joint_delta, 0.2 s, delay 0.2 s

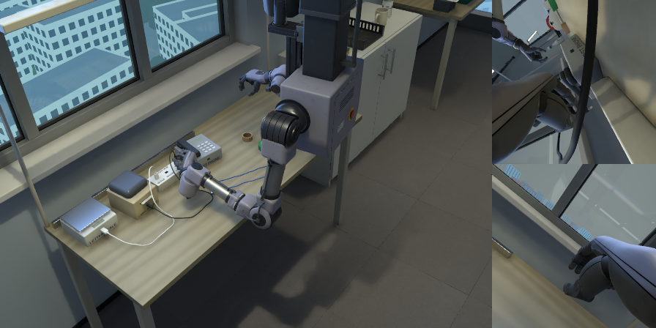R joints -2 16 135 6 -65 12, 499 -310 197, 50 -1 -87, 87 0 50, 28, tips 15 25 124, 22 68 126, 5 68 125, -11 40 66, -27 38 60. L joints 1 7 105 80 -49 -149, 569 136 89, 98 -19 -10, 18 98 -8, 4, tips 15 -35 125, 21 -55 126, 5 -54 125, -12 -43 56, -28 -39 51. Torso joints 383. Base. Camera -564 1360 1339, 43 -66 -62, -86 -52 -4

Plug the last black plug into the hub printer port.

R500501500501500500501t500500500i500500500m500500500r500500500l500499500 L514497469511500478496t502482494i499510496m500508496r500500500l500500500 B500500500
